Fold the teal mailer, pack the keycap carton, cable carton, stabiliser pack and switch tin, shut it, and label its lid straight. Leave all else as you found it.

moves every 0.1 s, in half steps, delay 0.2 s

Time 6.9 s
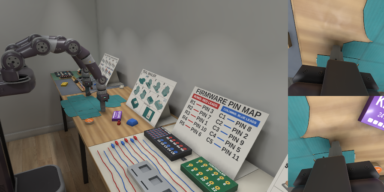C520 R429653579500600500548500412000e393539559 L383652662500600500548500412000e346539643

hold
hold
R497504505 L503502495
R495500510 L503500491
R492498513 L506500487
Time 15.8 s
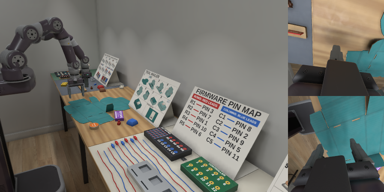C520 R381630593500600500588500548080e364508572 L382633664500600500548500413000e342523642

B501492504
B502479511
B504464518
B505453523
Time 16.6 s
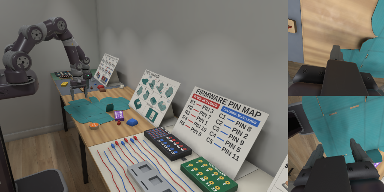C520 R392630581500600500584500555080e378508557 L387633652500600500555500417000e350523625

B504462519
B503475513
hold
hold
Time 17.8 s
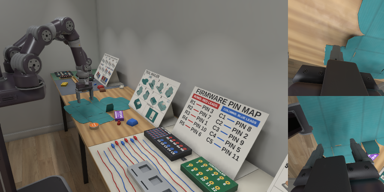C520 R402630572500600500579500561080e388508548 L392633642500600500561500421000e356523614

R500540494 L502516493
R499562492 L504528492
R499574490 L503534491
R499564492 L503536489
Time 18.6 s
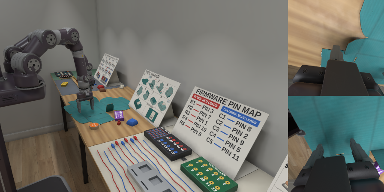C520 R401649570500600499579501561080e392525554 L393644640500600500561500421000e359533614

R499516498 L506524487
L508510487
R499510498 L510496486
L512484484
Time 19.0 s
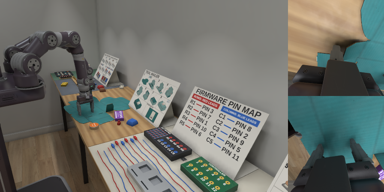C520 R402652570500600500579500561080e393527555 L394650638500600500561500420000e361537613

L512476484
L513472483
L515472481
L520474477
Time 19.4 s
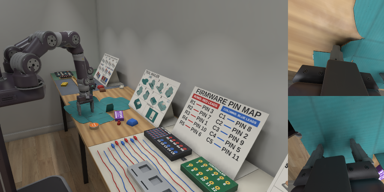C520 R402652570500600500579500561080e393527555 L397646635500600501561500420000e362534611

L521478474
L524482469
L525486467
L526494464
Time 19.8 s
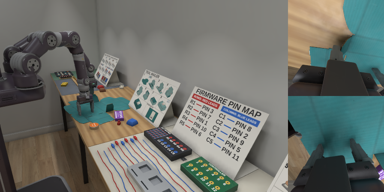C520 R402652570500600500579500561080e393527555 L401641630500600501561500420000e364530607

L526500464
L523508467
L521514472
L519520475
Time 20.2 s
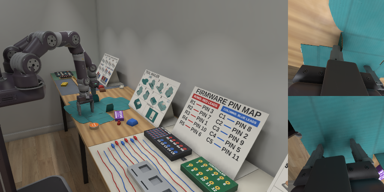C520 R402652570500600500579500561080e393527555 L406641622500600501561501420000e367531602

L516526478
L510530484
L505528490
L504522492
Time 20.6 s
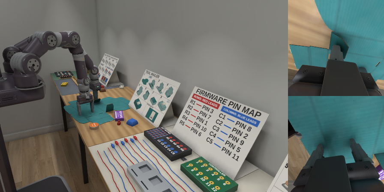C520 R402652570500600500579500561080e393527555 L410646617500600500561500420000e370536599

L503514495
L501508497
L499500498
L498476501
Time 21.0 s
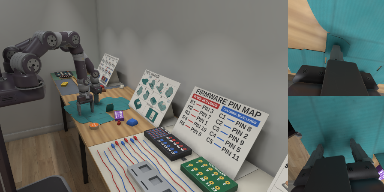C520 R402652570500600500579500561080e393527555 L411650616500600500561500420000e370539599

L496444506
L488418514
L476414518
L448440502
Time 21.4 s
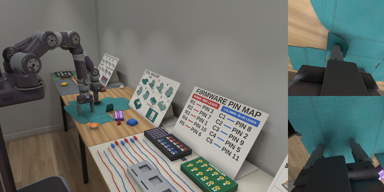C520 R402652570500600500579500561080e393527555 L410642617500600500560500420000e368530599

L419474482
L404494476
L401504479
L402512481
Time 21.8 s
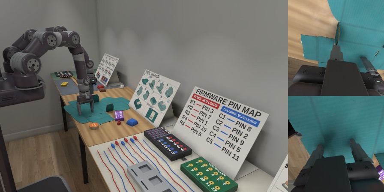C520 R402652570500600500579500561080e393527555 L397632616501600501560500420000e360517599

L400516484
L401520486
L403524487498500501500
L410534487
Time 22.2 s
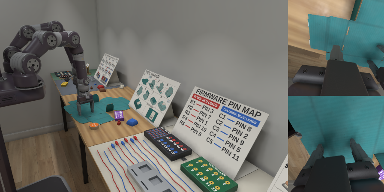C520 R402652570500600500579500561080e393527555 L376635613501600501561500420000e354513601

L422544487
Re500510500 L450548489e507540527
L477546493e518542524
L492536496e515536514
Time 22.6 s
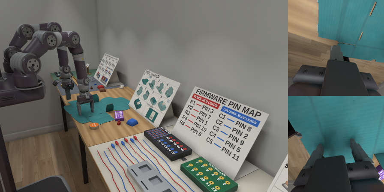C520 R402652570500600500579500561080e393527555 L357643610500600500561500420000e352519607

L500526500e509526508
L499518498e508520504
L499514498
hold
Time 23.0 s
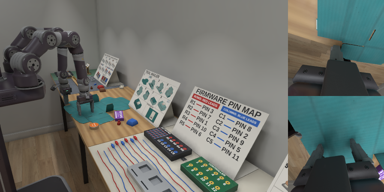C520 R402652570500600500579500561080e393527555 L356651610500600500560500420000e354525609

hold
L503502497
L504500494
L508500491
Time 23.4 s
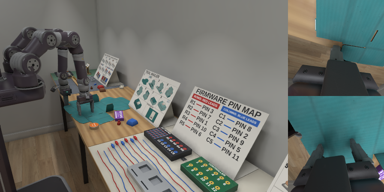C520 R402652570500600500579500561080e393527555 L356652610500600500561500420000e355526609

L508500491
L504498494
L501494497
L503486497
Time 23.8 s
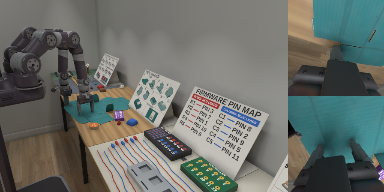C520 R402652570500600500579500561080e393527555 L357652609500600500561500420000e356526608

L503482497
L504476494
L504472494
L508472491
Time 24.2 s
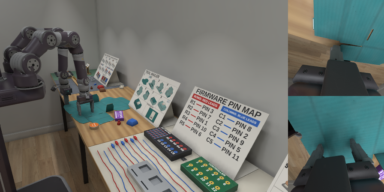C520 R402652570500600500579500561080e393527555 L357649608500600500561500420000e355522607

L509472489
L511474488
L508480491
L494494508
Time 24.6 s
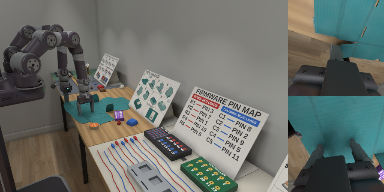C520 R402652570500600500579500561080e393527555 L358643606500600500561500420000e354516604

L481510525
L479528526
L488538514
L498534501
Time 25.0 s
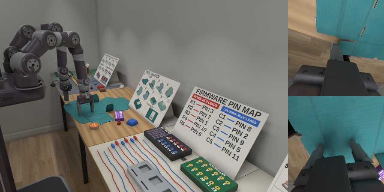C520 R402652570500600500579500561080e393527555 L356644609500600500561500420000e352518608

L506524492
L510510486
L510498484
L510484484
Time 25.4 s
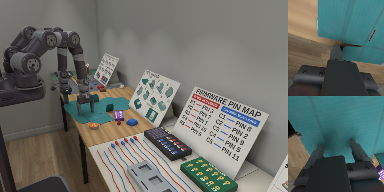C520 R402652570500600500579500561080e393527555 L356650609500600500560500420000e355524608

L510476484
L515474481
L517474476
L521476472
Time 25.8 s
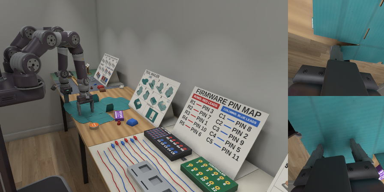C520 R402652570500600499579500561080e393527555 L358647607500600500561500421000e355520604

L524482469
L527490466
L527492466
L524494465
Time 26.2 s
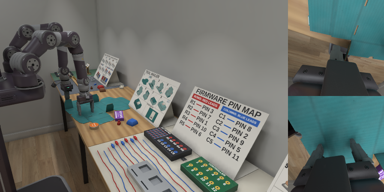C520 R402652570500600500579500561080e393527555 L363641601500600500561500420000e357515597

L524500465
L524508469
L522514472
L519522475
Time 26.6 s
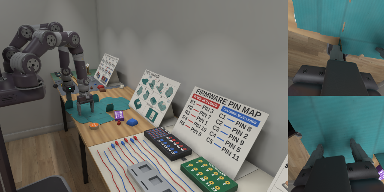C520 R402652570500600500579500561080e393527555 L368641594500600500561500420000e361516590

L515526481
L510528486
L507528489
L504522492
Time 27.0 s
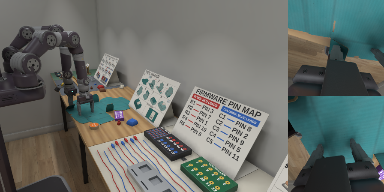C520 R402652570500600500579500561080e393527555 L372646589500600500561500420000e365521587

R499506498 L503514497
R499486498 L501508497
R501458497500504500483 L500500500
R516428491502520499500 L499476503
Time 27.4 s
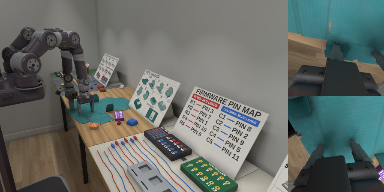C520 R402652570500600500579500561080e393526554 L373650587500600500561500420000e366524586

R534414483500540500460 L496444506
R555424476500564500470 L489418512
R571444473500584500477 L487414519500506500510
R582464480498594501500 L510440511501540502509
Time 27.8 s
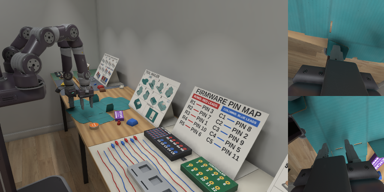C520 R407637568500600500591500542032e394513546 L373642589500600500560500420000e361514586

R589478490498596501493 L538472500501578502522
R592492500500594500500 L549492495500596500500
R592502506500594500494 L546500494500600500539
R588518514500590500500 L537508497500600500500
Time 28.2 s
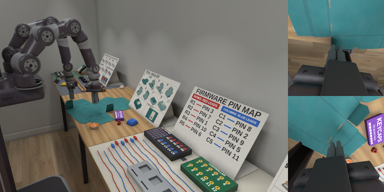C520 R425630565500600500597500474006e404512540 L377631590500600500525500403027e359508585

R581532518499580498500 L531518498500598500525
R554542516499550498500 L523542499500594500500
R525544513499520498500 L516564499500588500500
R507528508501504497500 L508566499499564498500
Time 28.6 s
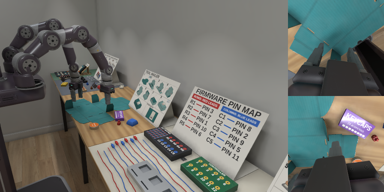C520 R444635568499600500563500423000e412524541 L385635590500600500452500412080e364514584

L500556500499536498500
L496540499499516498500
L496526499
L498520501
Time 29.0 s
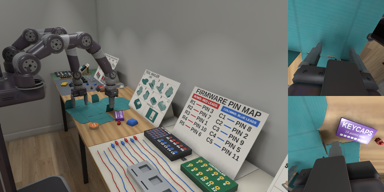C520 R446640569500600500560500420000e413527541 L387648590499600500421499439080e369525586

L500516500
L497510499
hold
hold
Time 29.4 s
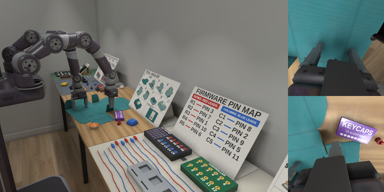C520 R445640569500600500560500420000e413527542 L387651590500600500420500440079e369527586

hold
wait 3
R499498503
hold
hold
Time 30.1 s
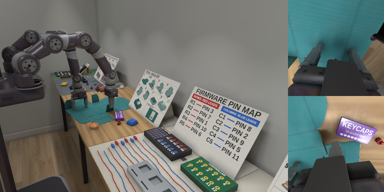C520 R446640569500600500560500420000e413528542 L387651590500600500420500440079e369527586

hold
R485504524
R469508548500498500500
R467506548
R470502539
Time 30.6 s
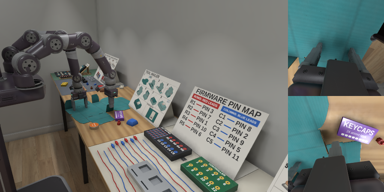C520 R443641573500600500560500420000e411529545 L387651590500600500420500440079e369527586

R474506531
R478514528
R481520525
R483526520
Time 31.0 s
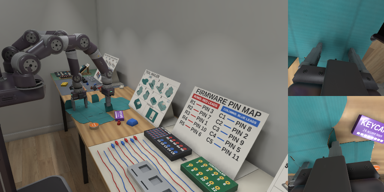C520 R437642581500600500561500421000e408532549 L387651590500600500420500440079e369527586

R488528514
R490528509
R494522506
R497516503
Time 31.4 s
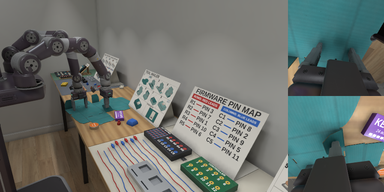C520 R434648585500600500561500421000e406537552 L387651590500600500420500440079e369527586

R498508501
R500500500
R501476497
R504444492
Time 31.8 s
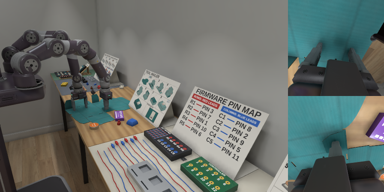C520 R434651586500600500561500421000e406539553 L387651590500600500420500440079e369527586

R510418484
R510412472
R486440444
R458476415
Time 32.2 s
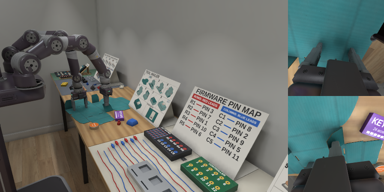C520 R435638584501600501561500421000e406525548 L387651590500600500420500440079e369527586

R447498399 L497510499
R448510397
R451518394
R455522393
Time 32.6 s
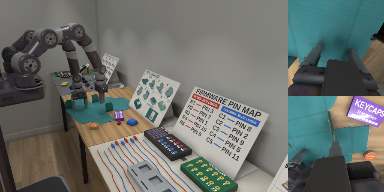C520 R427633565501600501561500421000e404514540 L387651590500600500420500440079e369527586

R458526394
R457530400
R465534425
R475532455498500501500
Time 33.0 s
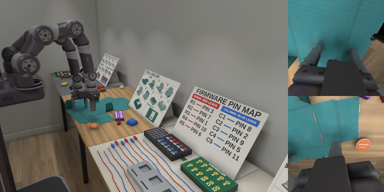C520 R417639542500600501561500421000e406514532 L387651590500600500420500440079e369527586

R485520480
hold
hold
hold
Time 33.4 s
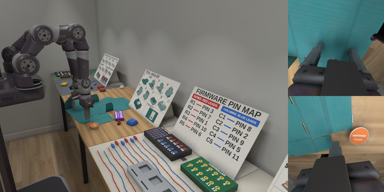C520 R413644534500600500561500421000e408517531 L387651590500600500420500440079e369527586

R500520500
R502538499500498500500
R502536499
R500526500
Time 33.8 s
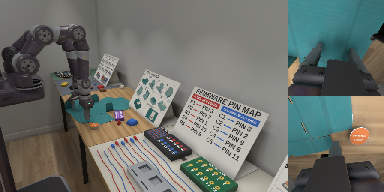C520 R413647534500600500561500421000e410522532 L387651590500600500420500440079e369527586

R498518501
R498512501
R498506501
hold
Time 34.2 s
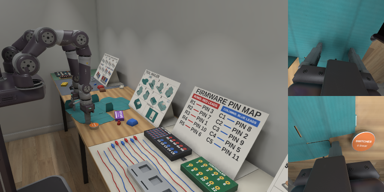C520 R413653534500600500562500421000e411526533 L387651590500600500420500440079e369527586

hold
R495504504
R492500507
R489500510
R490500509
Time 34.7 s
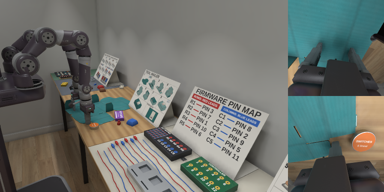C520 R413653534500600500562500421000e411526533 L387651590500600500420500440079e369527586

R496496506
R496492506
R496486506
R496482506
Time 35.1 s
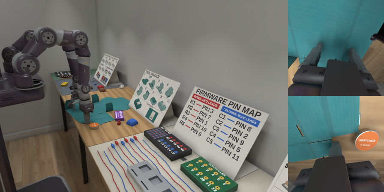C520 R412652535500600500561500421000e410525534 L387651590500600500420500440079e369527586

R494476508
R494472508
R491472511
R490472514
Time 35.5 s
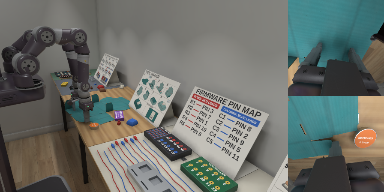C520 R411648536500600500561500421000e408520534 L387651590500600500420500440079e369527586

R488476514
R491482511
R504496494e511496496 Le500510500
R519512475e529512485
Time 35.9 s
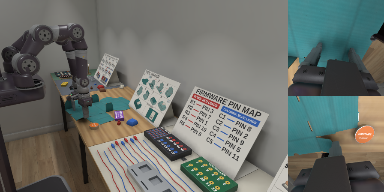C520 R410642538500600500561500421000e405515534 L387651590500600500420500440079e369527586

R521528474e531526484
R512538484e526536496
R501534497
R494524508
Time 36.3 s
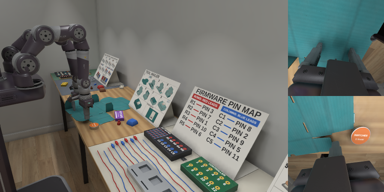C520 R413647534500600500562500421000e411521532 L387651590500600500420500440079e369527586

R487510513
R486496515
R488484514
R488476514
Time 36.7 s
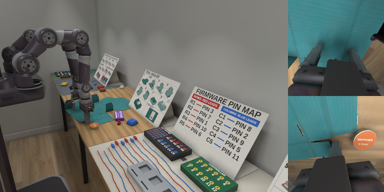C520 R412651536500600500561500421000e410524535 L387651590500600500420500440079e369527586

R483474520500500500500
R481474525
R478478528
R475484533
